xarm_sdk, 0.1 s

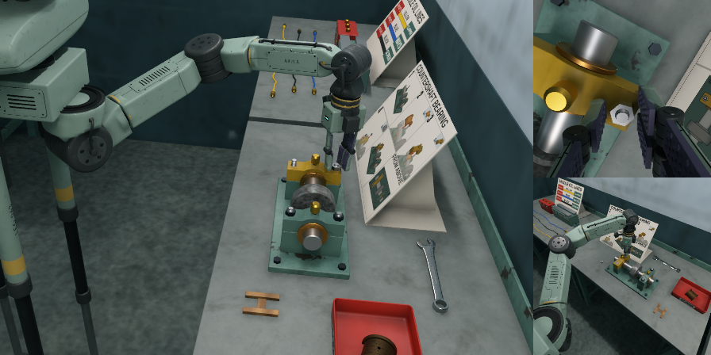R 798 108 985, 0 0 -100, 90 44 0, 28. Base. Camera 683 -1016 1651, -3 84 -55, 99 8 6
arm.set_servo_cartesian([797.6, 108.0, 984.8, 179.9, -0.1, 116.3])
arm.set_gripper_position(196)
base.move(0.0, 0.0, 0.0)

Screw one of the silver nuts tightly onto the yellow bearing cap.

arm.set_servo_cartesian([797.0, 107.2, 985.8, 179.9, -0.1, 146.3])
base.move(-0.1, -0.2, 0.0)
